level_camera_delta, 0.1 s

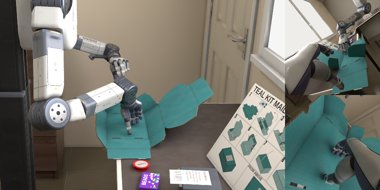R -24 702 1526, 18 98 1, 1 -2 100, 66, tips 15 5 124, 19 85 126, 4 87 125, -13 88 122, -28 90 109. L -86 620 1846, 21 73 -65, -21 68 70, 87, tips 15 2 125, 24 -99 126, 6 -101 125, -10 -40 66, -21 -39 59. Base. Camera 720, 1 35 94, 100 -3 0

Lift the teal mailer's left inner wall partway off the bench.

R499512498500499501499t500502500i502501500m500500500r500500500l500500500 L486510506488498497499t500502500i500502499m500505500r500500501l500500500 B500500500
